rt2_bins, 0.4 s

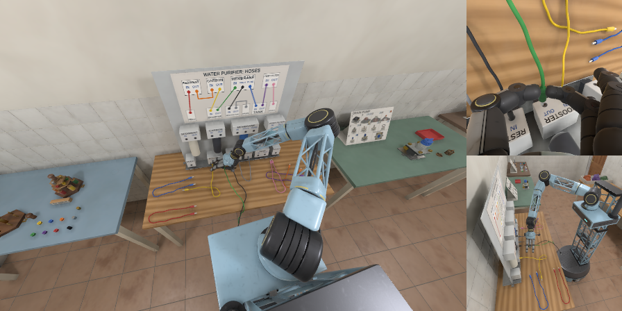R 696 60 920, 18 39 -90, 17 89 42, 6, tips 0 -18 157, 30 95 176, 0 12 160, -30 94 176. Base. Head -16 50. Camera 14 182 1892, 62 -18 -77, -28 -96 0

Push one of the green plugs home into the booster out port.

0 171 142 95 135 116 139 255 128 128 128 128 128 128 128 128 128 128 128 128 128 128 128 128 128
